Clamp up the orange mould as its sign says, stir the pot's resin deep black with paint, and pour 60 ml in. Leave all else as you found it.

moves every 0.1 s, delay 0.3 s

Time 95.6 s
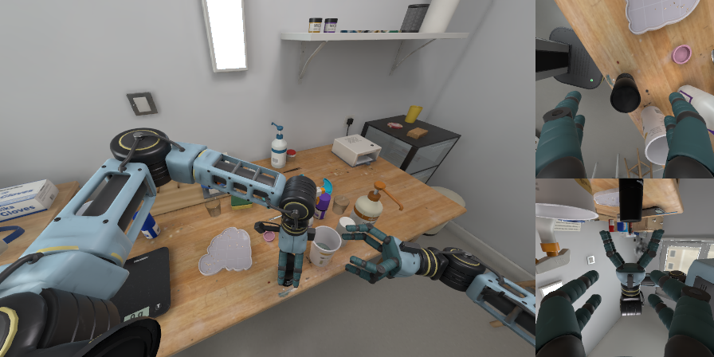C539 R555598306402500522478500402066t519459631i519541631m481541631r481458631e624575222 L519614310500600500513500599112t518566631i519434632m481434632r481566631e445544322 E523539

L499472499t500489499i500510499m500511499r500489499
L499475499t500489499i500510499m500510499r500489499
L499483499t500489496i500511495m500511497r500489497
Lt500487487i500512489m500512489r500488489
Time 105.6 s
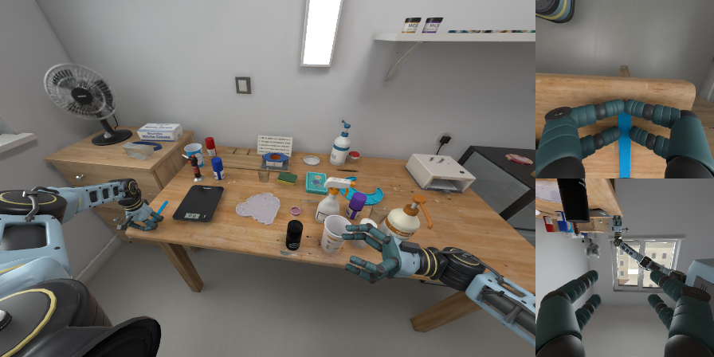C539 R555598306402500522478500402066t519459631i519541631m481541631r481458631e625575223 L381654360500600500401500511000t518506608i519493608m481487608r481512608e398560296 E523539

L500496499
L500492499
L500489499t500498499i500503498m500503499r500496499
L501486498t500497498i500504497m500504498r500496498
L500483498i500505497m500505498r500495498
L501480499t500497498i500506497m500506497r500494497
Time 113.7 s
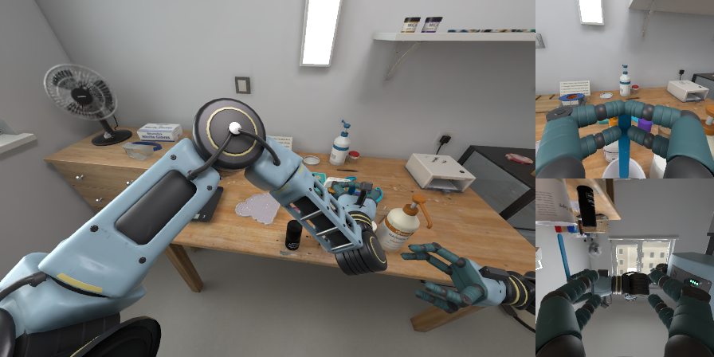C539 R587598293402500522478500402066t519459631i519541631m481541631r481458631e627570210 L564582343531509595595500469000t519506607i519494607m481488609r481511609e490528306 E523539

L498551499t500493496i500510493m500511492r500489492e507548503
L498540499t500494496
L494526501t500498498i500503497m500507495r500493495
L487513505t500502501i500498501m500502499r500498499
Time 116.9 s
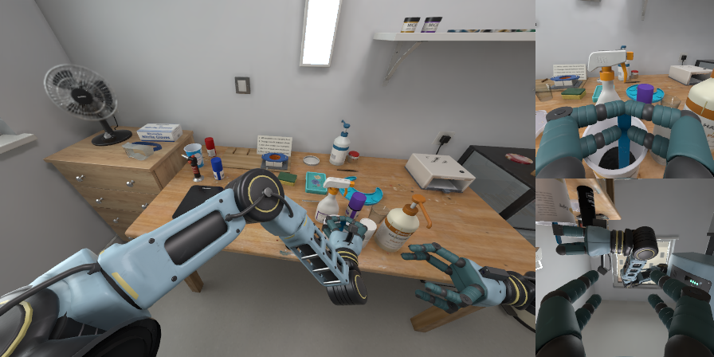C539 R587598293402500522478500402066t519459631i519541631m481541631r481458631e627570211 L566614341531509595595500469000t519506607i519494606m481488609r481511609e496556306 E523539

L486499477t500494496i500509494m500510493r500490493
L502499473t500493496i500510494m500511492r500489492
L516499483t500496497i500506496m500509493r500491493
L524499500t500499500i500501500m500504497r500495497
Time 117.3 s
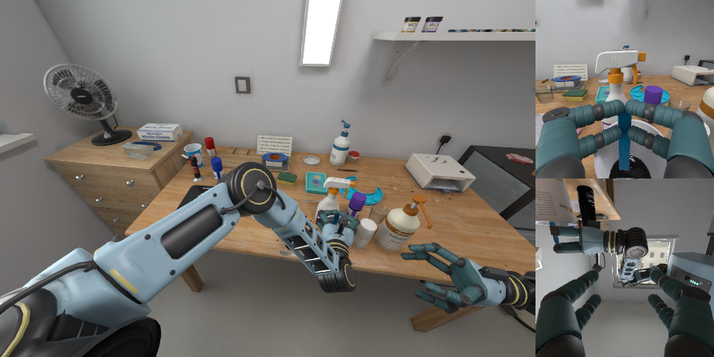C539 R587598293402500522478500402066t519459631i519541631m481541631r481458631e627570210 L561614345532509594595500468000t519507608i519492607m481489609r481511609e493553309 E523539

L518499517t500502501i500498502m500501499r500498499
L503500527i500497502
L487500522i500498501
L477499507t500499499i500501499m500504498r500497498
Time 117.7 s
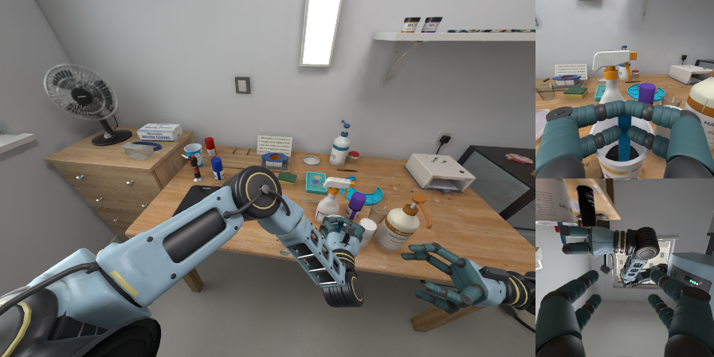C539 R587598293402500522478500402066t519459631i519541631m481541631r481458631e627570211 L565614340531509595595500468000t519506607i519494606m481488609r481511609e496555307 E523539

L477498495t500496497i500506496m500508495r500492495
L485498493t500493495i500510493m500511492r500489492
L493499496t500494496
Lt500498499i500503498m500507495r500493495
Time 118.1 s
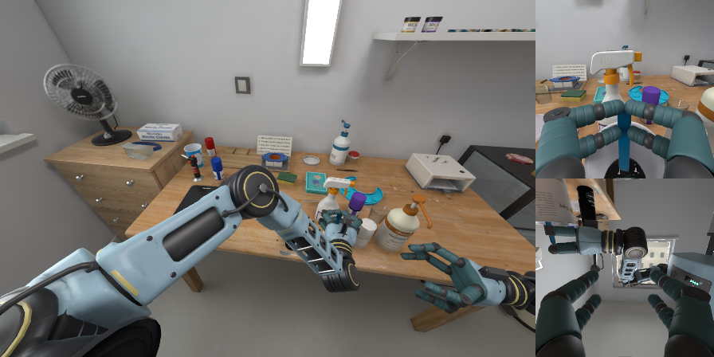C539 R587598293402500522478500402066t519459631i519541631m481541631r481458631e627570210 L563614346532509594595500468000t519507608i519492608m481488609r481511608e494554308 E523539

Lt500502501i500498501m500502498r500498499
Lt500502501i500497501m500502499r500499499
hold
hold
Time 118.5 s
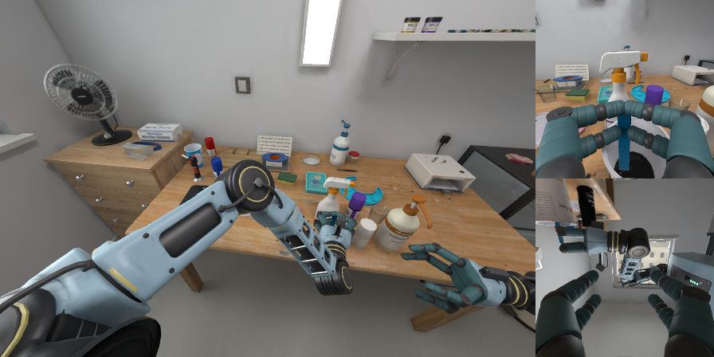C539 R587598293402500522478500402066t519459631i519541631m481541631r481458631e627570210 L560613345532509594595500468000t519505607i519494606m481488609r481511609e492553310 E523539

L499499497t500497498i500505497m500506496r500494496
L500500488t500494496i500509494m500510493r500490493
L502500478t500494496i500510493m500511492r500489492
L512500480t500496498i500506496m500509493r500491493
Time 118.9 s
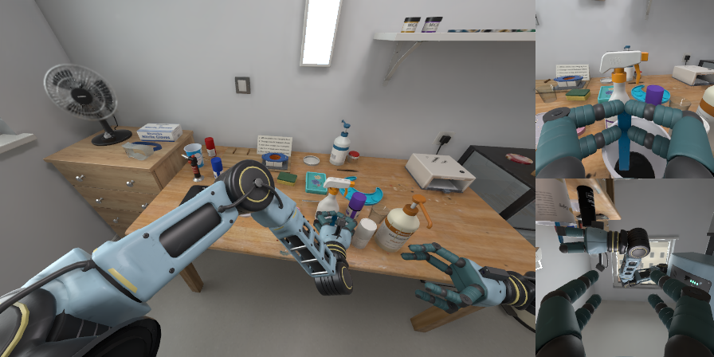C539 R587598293402500522478500402066t519459631i519541631m481541631r481458631e627570210 L560613345531509594595500468000t519507608i519492607m481488609r481511609e492553310 E523539

L521499491t500500501i500501500m500504497r500495497
L521499510t500502502i500497502m500501499r500498499
L512499524t500502501
L494499525
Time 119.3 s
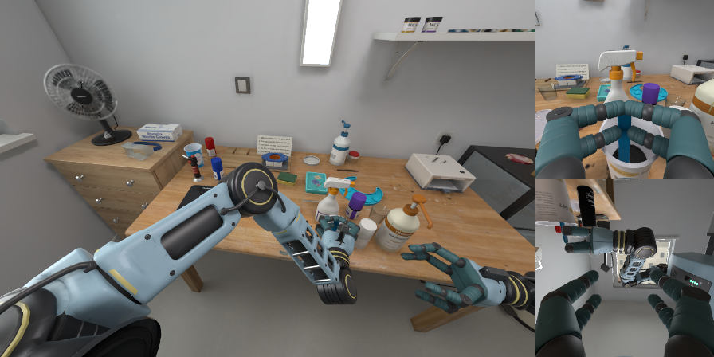C539 R587598293402500522478500402066t519459631i519541631m481541631r481458631e627570210 L561614340531509594595500468000t519505607i519494606m481488609r481511609e494554308 E523539

L480499517t500499499i500501499m500504498r500497498
L474499498t500496496i500507495m500508494r500493494
L479499482t500493495i500510492m500511491r500489492
L495499474
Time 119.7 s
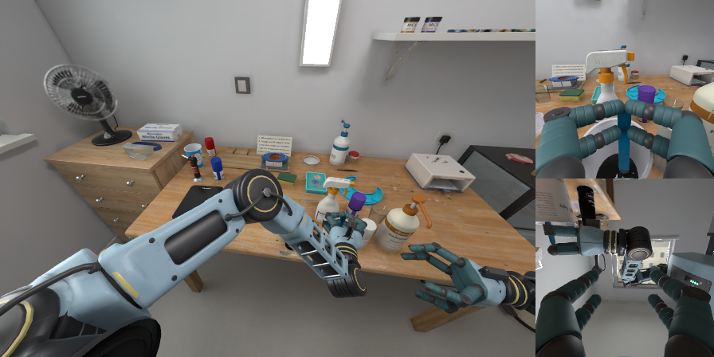C539 R587598293402500522478500402066t519459631i519541631m481541631r481458631e627570210 L566614345531509595595500469000t519508608i519492608m481488609r481511609e495556307 E523539

L510499476t500498499i500503498m500507495r500493495
L521500492t500502502i500498502m500502499r500498499
L523499509i500497502r500499499
L511499523t500502501i500498501
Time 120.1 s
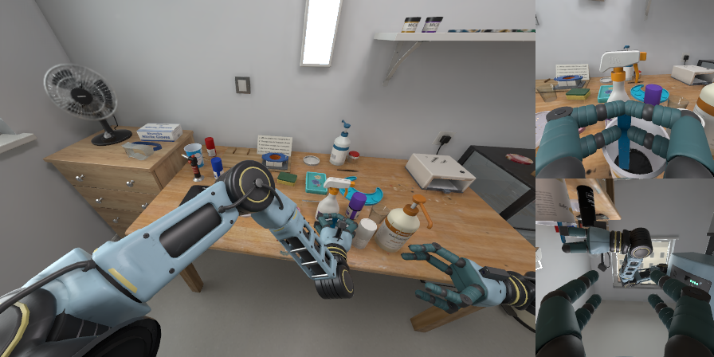C539 R587598293402500522478500402066t519459631i519541631m481541631r481458631e627570210 L560613342532509594595500468000t519505606i519494606m481488609r481511608e493553309 E523539

L495499526t500499499i500501499m500504497r500497498
L480499515t500496497i500506495m500508494r500492495
L473499499t500493495i500510493m500511492r500489492
L480499481
